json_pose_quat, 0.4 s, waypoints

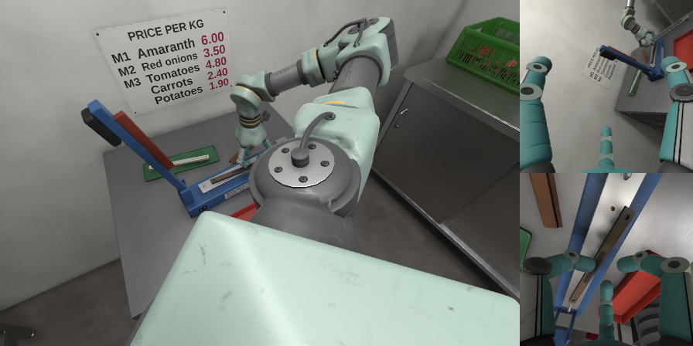R 230 -573 115, -2 2 -100, -72 69 3, 32, tips 0 -24 133, 20 12 133, -20 12 133. L 458 45 444, -9 -99 -7, -91 11 -41, 142, tips 0 82 147, 71 -41 147, -71 -41 147. Base. Head -73 51. Camera 47 -75 694, 19 -60 -77, -95 -30 0
{"right": {"position": [0.230, -0.573, 0.115], "rotation": [0.003, 0.390, -0.921, -0.014], "gripper": 0.032, "thumb": [0.000, -0.024, 0.133], "index": [0.020, 0.012, 0.133], "middle": [-0.020, 0.012, 0.133]}, "left": {"position": [0.458, 0.045, 0.444], "rotation": [0.397, 0.369, -0.632, 0.554], "gripper": 0.142, "thumb": [0.000, 0.082, 0.147], "index": [0.071, -0.041, 0.147], "middle": [-0.071, -0.041, 0.147]}, "base": [0.000, 0.000, 0.000], "head": [-1.267, 0.884]}

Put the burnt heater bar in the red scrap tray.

{"right": {"position": [0.225, -0.577, 0.071], "rotation": [-0.002, 0.390, -0.920, -0.018], "thumb": [0.000, -0.025, 0.133], "index": [0.021, 0.012, 0.133]}, "left": {"position": [0.459, 0.045, 0.444], "rotation": [0.396, 0.368, -0.632, 0.555]}}
